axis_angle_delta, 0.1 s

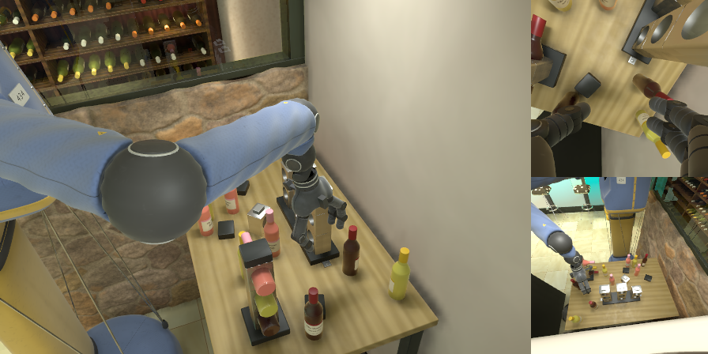R 781 -389 238, 21 -4 -98, 91 39 18, 80, tips 0 -52 176, 15 50 178, -15 50 178. Base. Camera 464 -1070 1010, 20 77 -61, 95 -31 -8

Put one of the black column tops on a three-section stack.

position: -1.0 -1.1 -3.4; rotation: 0.24 0.22 -0.95 9.0; gripper: 7.9; thumb: 0.0 0.0 0.0; index: 0.0 0.0 0.0; middle: 0.0 0.0 0.0
base: 0.0 0.0 0.0
